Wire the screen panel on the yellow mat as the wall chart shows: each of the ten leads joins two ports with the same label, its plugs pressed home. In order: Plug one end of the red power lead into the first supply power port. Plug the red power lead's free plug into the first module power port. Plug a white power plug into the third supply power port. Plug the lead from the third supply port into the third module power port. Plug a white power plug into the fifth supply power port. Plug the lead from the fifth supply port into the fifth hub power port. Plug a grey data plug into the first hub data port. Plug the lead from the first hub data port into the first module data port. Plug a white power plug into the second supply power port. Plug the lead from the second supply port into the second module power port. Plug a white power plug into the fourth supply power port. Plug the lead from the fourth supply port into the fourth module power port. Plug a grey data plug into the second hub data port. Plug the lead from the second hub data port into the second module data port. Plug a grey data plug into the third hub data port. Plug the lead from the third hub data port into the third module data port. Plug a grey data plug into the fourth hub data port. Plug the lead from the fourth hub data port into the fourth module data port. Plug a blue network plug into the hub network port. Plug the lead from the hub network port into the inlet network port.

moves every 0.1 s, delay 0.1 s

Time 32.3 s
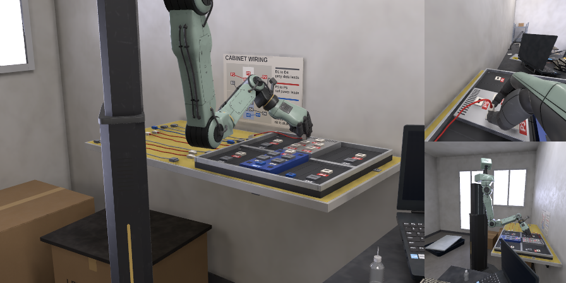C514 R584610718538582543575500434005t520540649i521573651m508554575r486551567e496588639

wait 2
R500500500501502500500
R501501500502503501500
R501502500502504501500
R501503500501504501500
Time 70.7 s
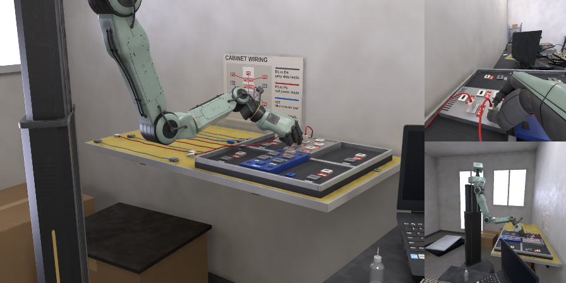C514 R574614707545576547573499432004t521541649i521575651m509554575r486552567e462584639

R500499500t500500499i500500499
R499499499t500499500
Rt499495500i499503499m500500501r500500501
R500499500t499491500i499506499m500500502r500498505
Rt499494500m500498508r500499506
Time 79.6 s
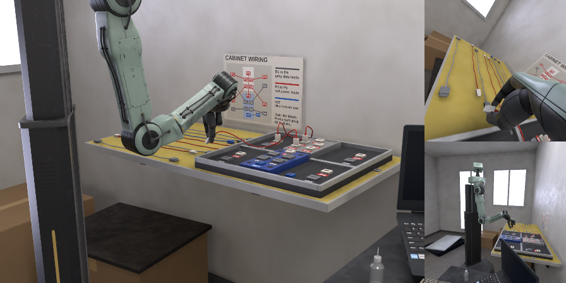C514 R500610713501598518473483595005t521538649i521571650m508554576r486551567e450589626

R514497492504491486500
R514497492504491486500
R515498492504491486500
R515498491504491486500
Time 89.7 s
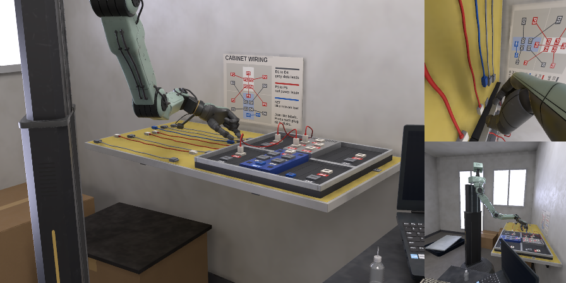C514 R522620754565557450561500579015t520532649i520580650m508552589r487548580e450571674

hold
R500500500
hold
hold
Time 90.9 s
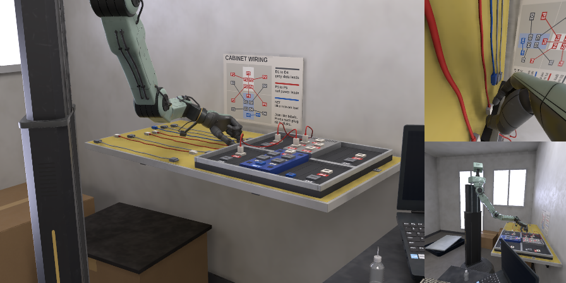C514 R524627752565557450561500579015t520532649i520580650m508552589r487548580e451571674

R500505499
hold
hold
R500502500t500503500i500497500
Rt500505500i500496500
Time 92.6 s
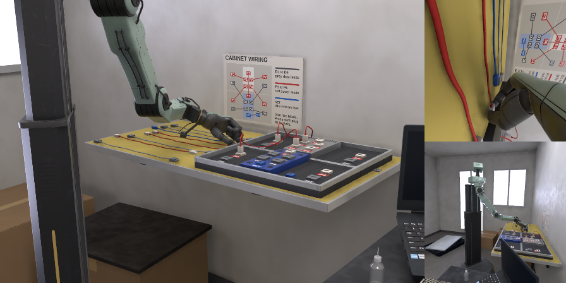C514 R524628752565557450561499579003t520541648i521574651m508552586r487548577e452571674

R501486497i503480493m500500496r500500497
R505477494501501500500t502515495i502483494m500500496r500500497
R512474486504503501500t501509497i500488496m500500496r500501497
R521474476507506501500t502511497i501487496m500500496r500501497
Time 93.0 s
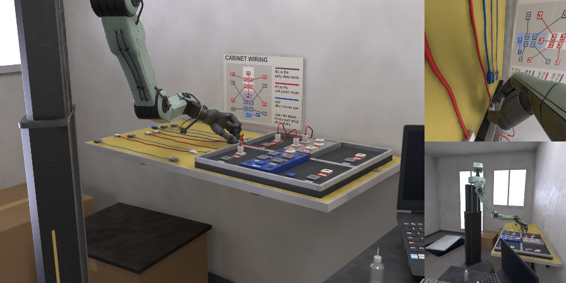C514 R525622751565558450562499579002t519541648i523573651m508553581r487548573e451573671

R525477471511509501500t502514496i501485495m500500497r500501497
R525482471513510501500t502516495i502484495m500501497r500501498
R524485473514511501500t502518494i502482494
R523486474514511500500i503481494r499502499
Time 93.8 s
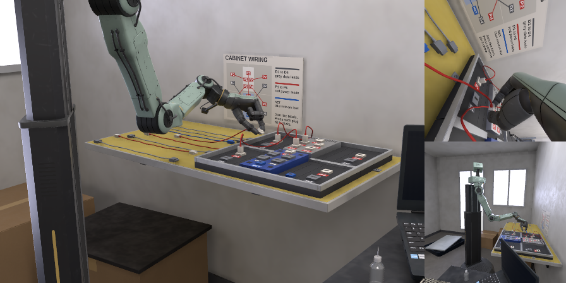C514 R543608730550577460580477556003t520541648i521573651m509554576r486551568e457580655

R523488473514510501500t501508498i501491498
R523489472514510501500
R524489472514511501500
R524488472514511501500
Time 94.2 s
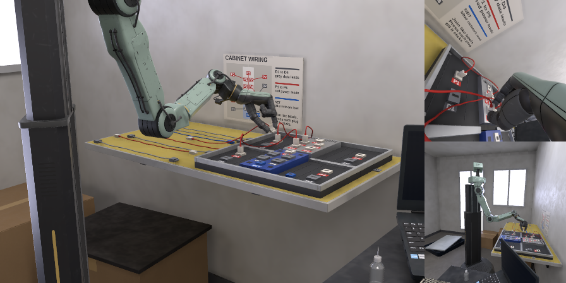C514 R555602716541587472589468533004t520540648i521574651m509554576r487551567e459582649

R523489473514511501500
R523489473514511501500
R524489473514511501500
R526490474514511501500
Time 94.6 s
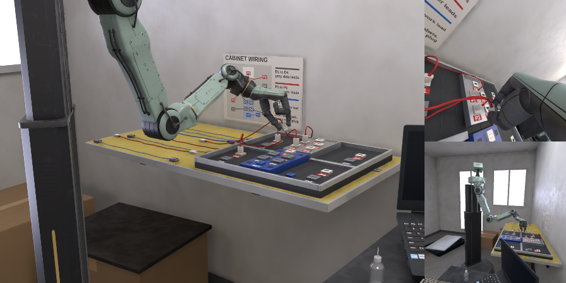C514 R564598706536592484593466513004t520540649i521573651m509554576r487551567e463583645

R527490475514511501500
R527490476514511500500
R528490479514511500500
R531492483514510501500
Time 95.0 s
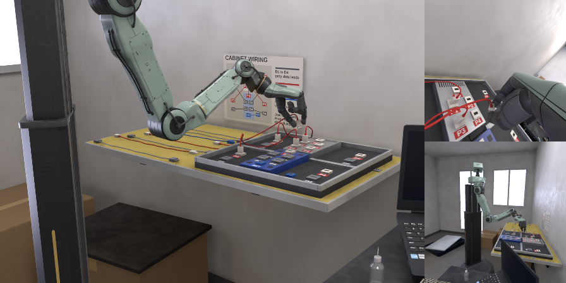C514 R575594696533594499594467490004t520540649i521573651m509554576r487551567e468582642

R531495492514510501500t502510497i502490497
R529500505514511501500
R523504518515511501500t502512497i502488496
R514507528515511501500t502514496i502486495
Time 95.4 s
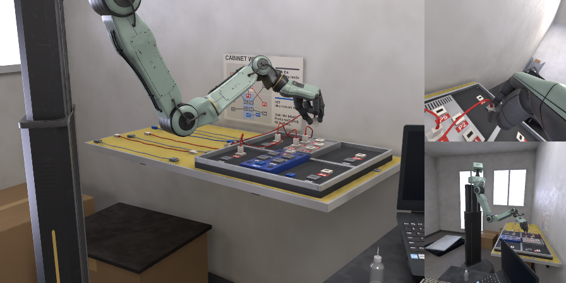C514 R589591691532594515591474468004t520540648i521573651m509554576r487551567e477578643

R508510533514511501500t502515495i502484495
R505511533514510501500t502517495i502483495
R505513533515510501500t502519494i503481494
R506515534515510501500
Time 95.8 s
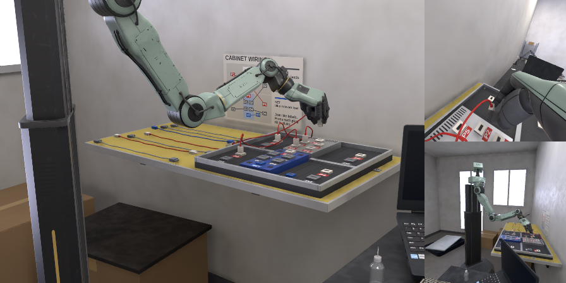C514 R595595704534589530585485449003t520541648i521573651m509554576r487551567e482573650

R506518534512509501500
R506522529508506500500
R505523520505503500500
R503520510
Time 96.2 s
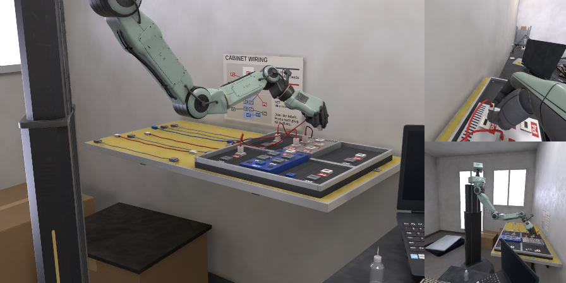C514 R598603721538582542576499435003t520541648i521573651m509554576r487551567e486568658

R502512503
R501507500i503479493
Rt501512496i503484495
Rt501508498i502489497m500501500
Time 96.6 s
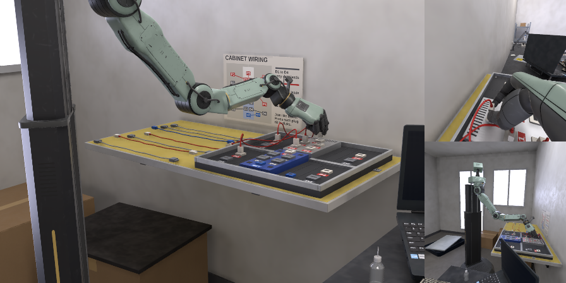C514 R599609723538582544575500434003t520541648i521573651m509554576r487551567e487566659

hold
hold
hold
hold
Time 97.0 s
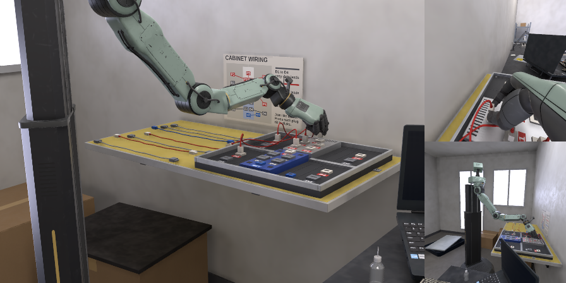C514 R599610723538582544575500434005t520540649i521573651m509554575r487551567e487566659

hold
R499502500501502501500
R499503500502504502500
R499503501502505502500
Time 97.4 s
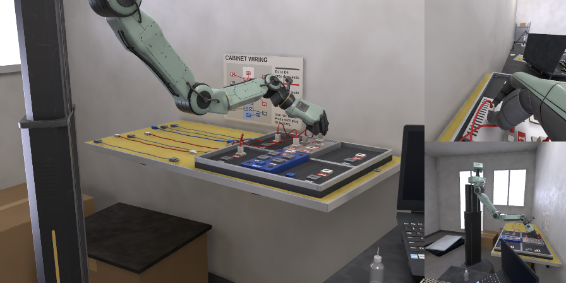C514 R599610723538582544575500434005t520540649i521573651m509554575r487551567e487566660

R499502501502505501500
R499502501501503501500
R500502500
R500502500
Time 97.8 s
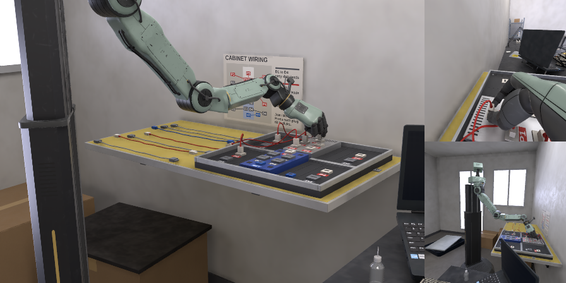C514 R599611724539581543570504429005t520540649i521573651m509554575r487551567e488564661

R500503500
R500504500
R500504500
Rt500510497i501488496
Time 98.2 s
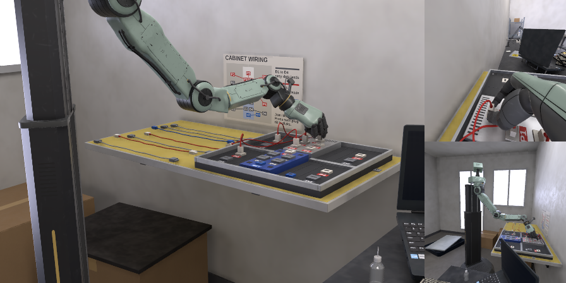C514 R599612724539581543570504429005t520540649i521573651m509554575r487551567e488564661

Rt501512497i502487496
Rt501514496i502485495
Rt501516496i503483495
Rt501517495i503482494
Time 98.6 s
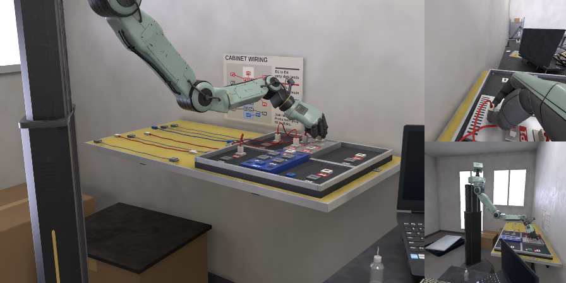C514 R599612724539581543570504429004t520540649i521572651m509554575r487551567e488564661

Rt501519494i503480493
hold
Rt502519494
Rt502523492i504476491
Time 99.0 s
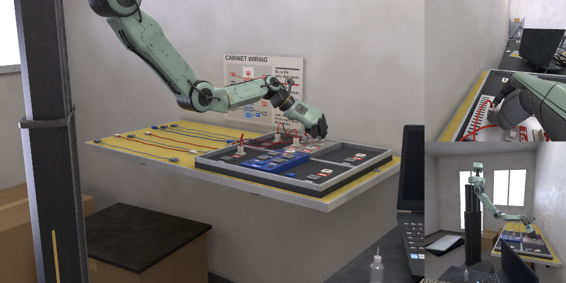C514 R599612724539581543570504429004t519540649i521572651m509554575r487551567e488564661

Rt504535485i507464483m500499501r500500501
Rt505540481i508459479
Rt505540481
R500503501r500500499
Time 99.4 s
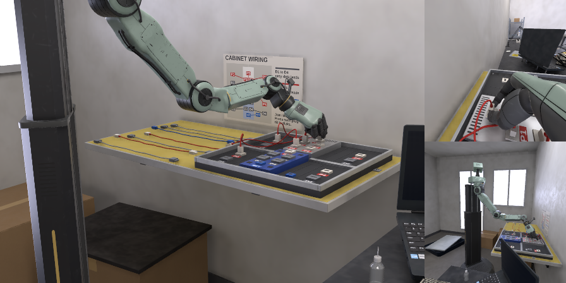C514 R599612724539581543570504429002t519542648i522572651m509553576r487551568e488564661

R500505501500501501500t505540481m500501499
R501507501
R501510501500500500500i508458478
R500511501
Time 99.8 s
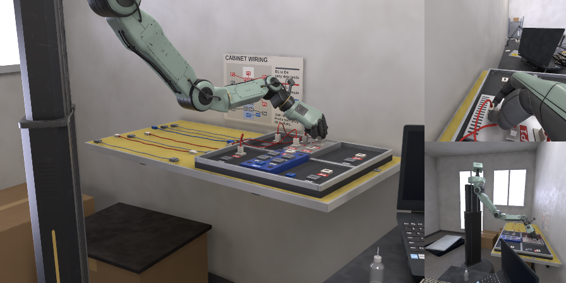C514 R599613724539581543569505428002t519542648i522572651m509554575r487551567e489564662

R500510500
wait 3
R501505500
R500504500
R500503500
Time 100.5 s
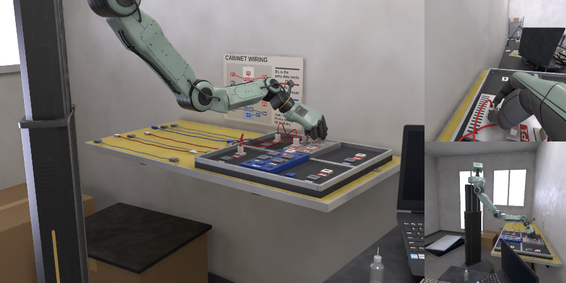C514 R599614724540581543570504428002t519542648i521572651m509554575r487551567e489564662

R500502500
hold
R500501500
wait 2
Rt505536484i507462481m500499501r500500501
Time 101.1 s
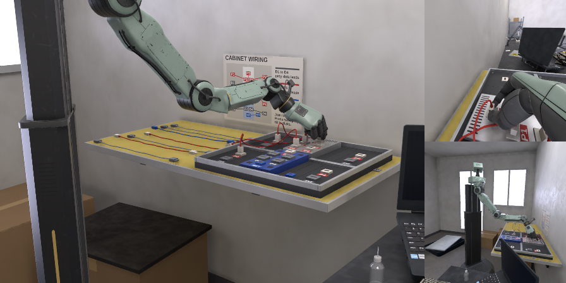C514 R599614724539581543570505428002t519542648i521572651m509554575r487551567e489564661

Rt503519492i504479491m500498504r500498505
Rt501499499i500499498m499500507r500497508
R500500500t500492500i498507499m499499508r500499507
Rt500491501i498507500r500499507
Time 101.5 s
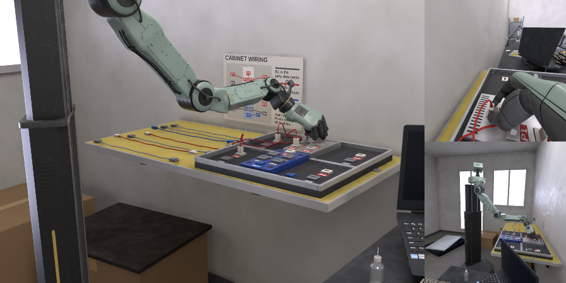C514 R599614724539581543570505428005t519540648i522574650m508553581r487549574e489564661

Rt500492501i498507500m500500503r500500505
Rt500497500i499502500m500500503
R500500500
Rt500501500i500499500m500500503
Rm500500503
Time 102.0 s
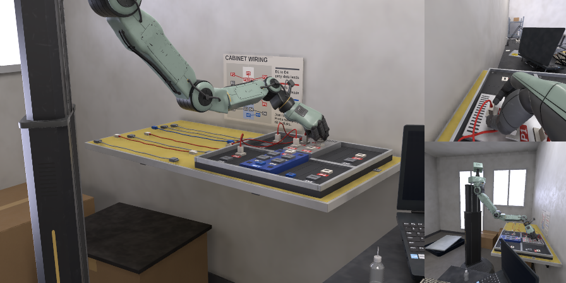C514 R599614724539581543570505428015t519532648i520580650m508552587r487549579e488564661

R499499499
R499498499
hold
hold
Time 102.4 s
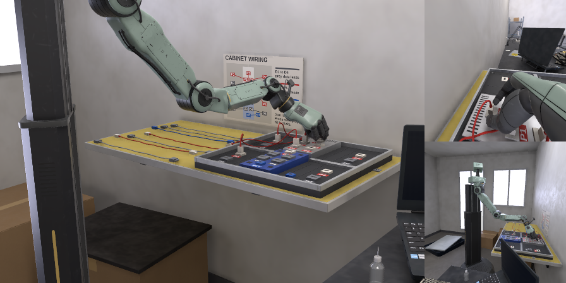C514 R599614724539581543570505428014t519533649i520580650m508552589r487549579e488564661

hold
R497494497t500499500
R494486494
R492478492
R491471492500498500500
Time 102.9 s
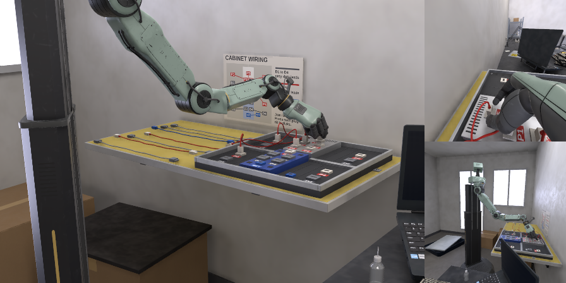C514 R597611722539581543570505428015t519532649i520580650m508552589r487549579e487566660

R485471497499492500500
R479474504497485500500
R477480507497482500500
R478485508497481499500
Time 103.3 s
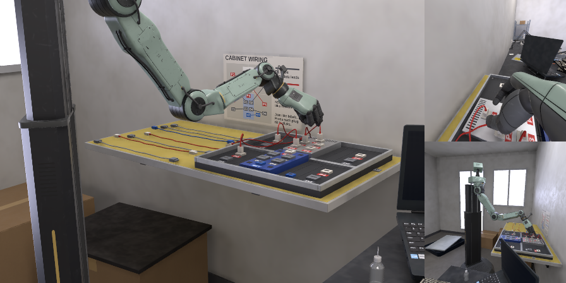C514 R592600721536582545575504434015t519532649i520580650m508552589r487549579e482571656

R479489508497481499500
R478491509498481500500
R477493509498481500500
R477494509497481499500
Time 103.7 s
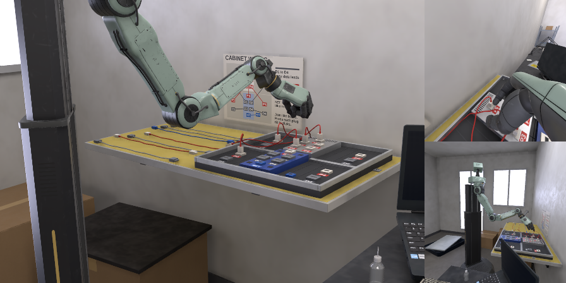C514 R580593725521584550592500461015t519532649i520580650m508552589r487549580e477575651

R476496509497481499500
R477497509498481500500
R477499509498481500500
R477500509498482500500
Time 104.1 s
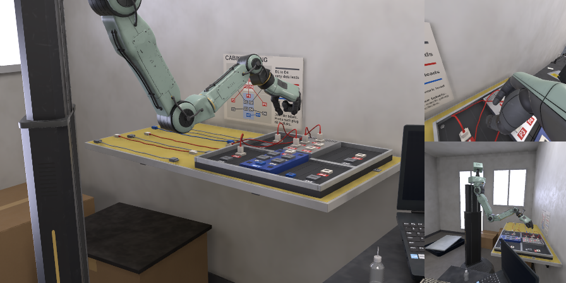C514 R569591729508586550599497489015t519532649i520580650m508552589r487549579e474578648

R476501509498482500500
R476501509497481500500
R476501510497481500500
R477503510497481500500
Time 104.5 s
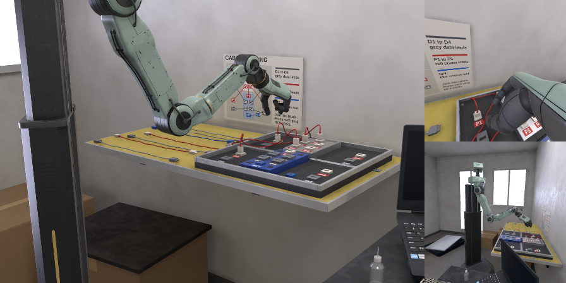C514 R559591733497588548599496514015t519532649i520580650m508552589r487549580e472579646

R477505510498481500500
R477505510498481500500
R477507509497481500500
R478509509497482500500
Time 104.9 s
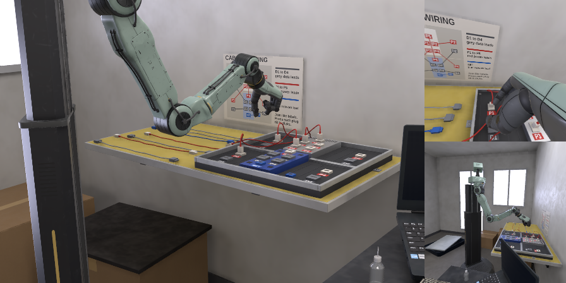C514 R546593737483590540589497545015t519532649i520580650m508552589r487549580e472579646

R479512510497482500500
R480515510498482500500
R483520508498483500500
R487524506498485500500
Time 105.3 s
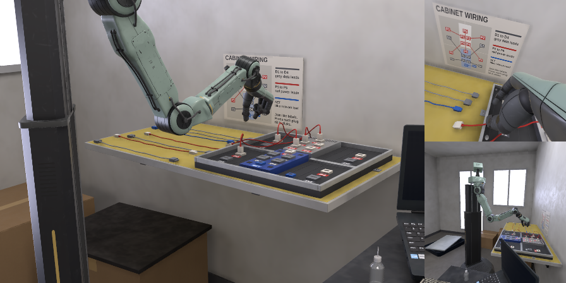C514 R537598741474592529573499568015t519532649i520580650m508552589r487549580e472579647

R492523504498490500500
R497519502
R499512501500499500500
R499506500
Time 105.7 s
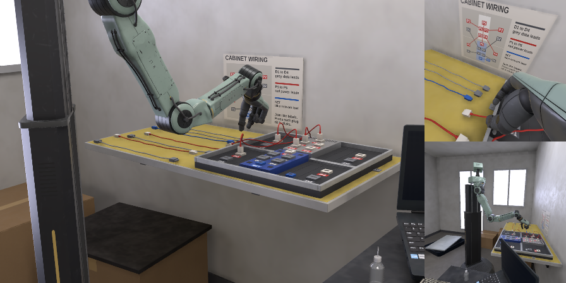C514 R533608743471593522562501579015t519532649i520580650m508552589r487549580e473578648

hold
R500500500
hold
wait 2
R495504504
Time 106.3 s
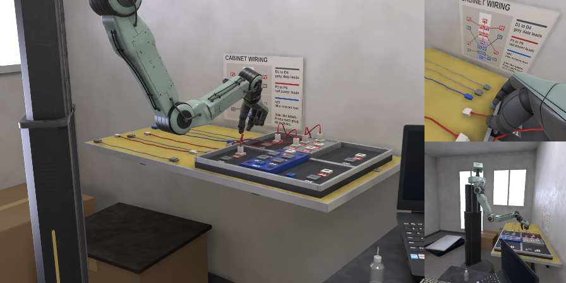C514 R532610743470593522561501579015t519532649i520580650m508552589r487549580e472579647

R489508509
R481514515499501499500
R475519519498502498500
R474523519498502497500
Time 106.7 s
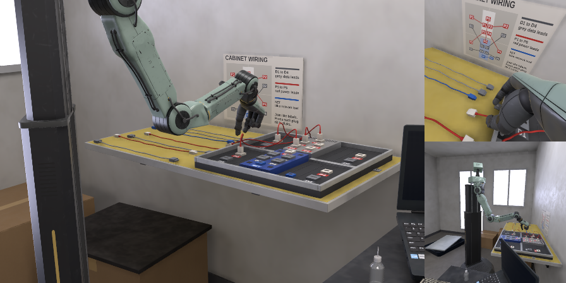C514 R528613747471593522562501579015t519532649i520580650m508552589r487549580e470579648

R479524516499502497500
R488521509
R496516503
R499510501
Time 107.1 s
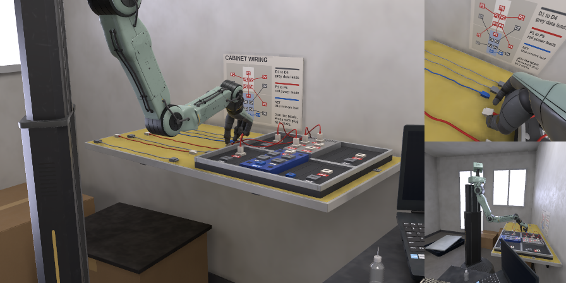C514 R519623753475595520564501577015t519532649i520580650m508552589r487549580e464581649

R500507500
hold
hold
R500500500
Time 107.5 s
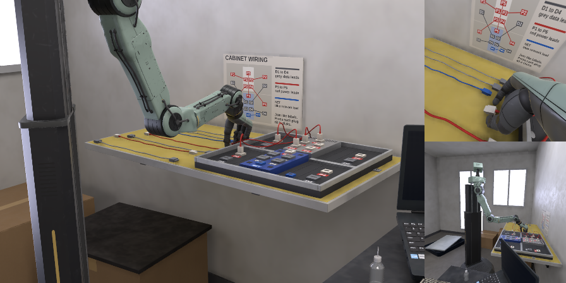C514 R519627754475594521564500577015t519532649i520580650m508552589r487549580e464581649

hold
Rt500502500i500499500
Rt500505500i500496500
hold
Rt500505500i500496500
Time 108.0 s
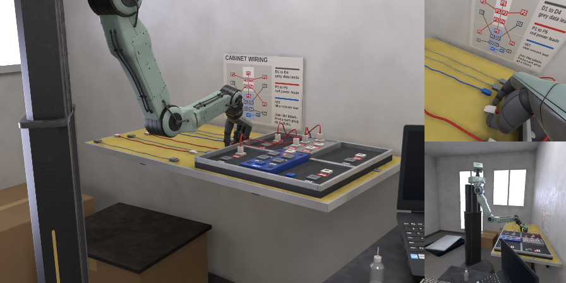C514 R519627754475594521564500577013t519534649i520579650m508552589r487549580e464581649

Rt500504500i500496500
Rt500504500i500496500
Rt500504500i501495500
Rt500503499i500496499
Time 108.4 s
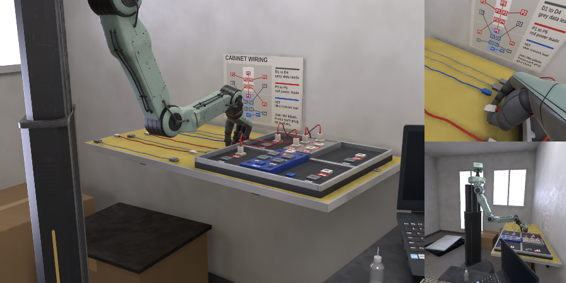C514 R519627754475594521564500577006t519539649i521575650m508552589r487549580e464581649

Rt501510497i502490497m500500497r500500497
Rt502516494i503485494m500500496
R500499500t502518494i503484494r500500496
R500494499t502518494i502483494m500500496r500500497
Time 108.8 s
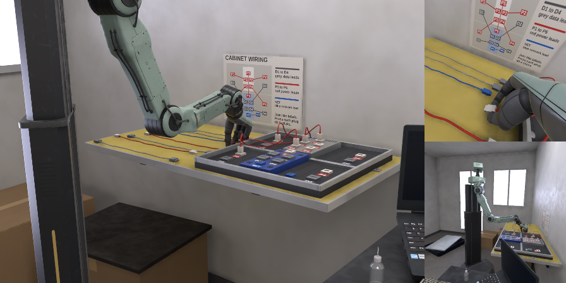C514 R519627754475594521564500577003t520540648i522573650m508552587r487549577e464581649

R500487499m500500496r500500497
R503480495500499499500t502517495m500500496r500500497
R506475491500497497500m500500496r500501497
R510478484500492494500
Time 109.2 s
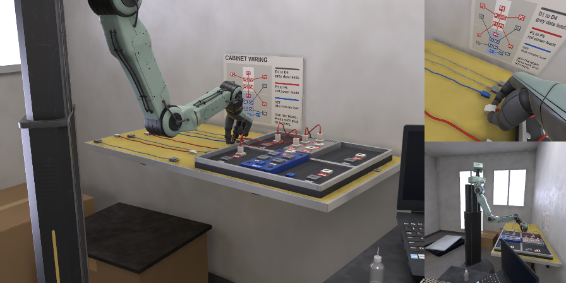C514 R519623753475595521564500577003t519540648i521573650m508553583r487549574e464581648

R513483478500488490500m500500496r500501497
R515488477500487488500
R514491478500486488500m500501497r500501497
R513492479500486488500
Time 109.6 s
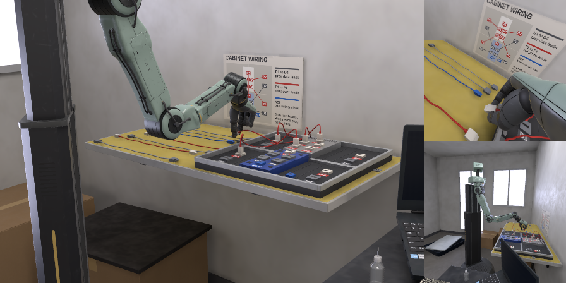C514 R525614744486597518550491586003t519540648i521573650m508553578r487550570e465582645

R513493478500486488500
R514494478501486488500
R514494478501487488500
R513494477500487488500
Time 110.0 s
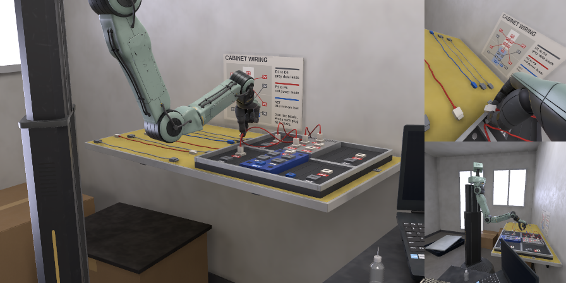C514 R532610735501598518528482594004t519540648i521573650m508554576r487551568e465583640

R513494477500486488500
R514495478500486488500
R514495478500487488500
R514496477500487488500
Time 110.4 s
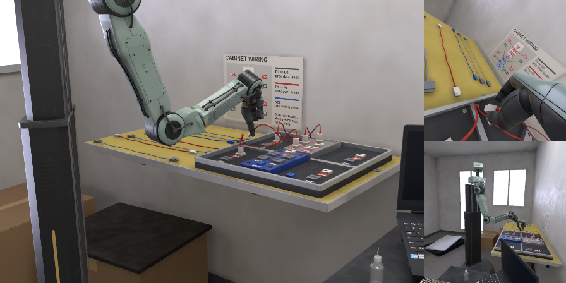C514 R538608726514597520507479597004t519540648i521573650m508554576r487551568e466584636

R514496477500486488500
R514496477501486488500
R514496477500486488500
R514496477500487488500
